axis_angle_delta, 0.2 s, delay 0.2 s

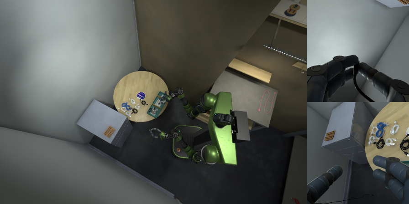R 494 -302 433, 79 21 -57, -16 -84 -52, 46, tips 0 -32 146, 12 31 146, -12 31 147. L 548 35 443, 95 -29 10, 31 90 -30, 0, tips 0 8 144, 12 -8 146, -12 -8 147. Base. Camera 518 307 1984, 3 -36 -93, -99 -11 1

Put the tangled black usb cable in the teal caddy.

right position: 0.0 0.0 0.0; gripper: 4.6; thumb: 0.0 0.0 0.0; index: 0.0 -0.1 0.1; middle: 0.0 0.0 0.0
left position: -0.7 1.7 -2.2; rotation: 0.91 -0.08 0.41 55.3; thumb: 0.0 -2.3 -1.3; index: 0.0 1.8 -0.9; middle: 0.0 2.0 -1.0
base: 0.0 0.0 0.0
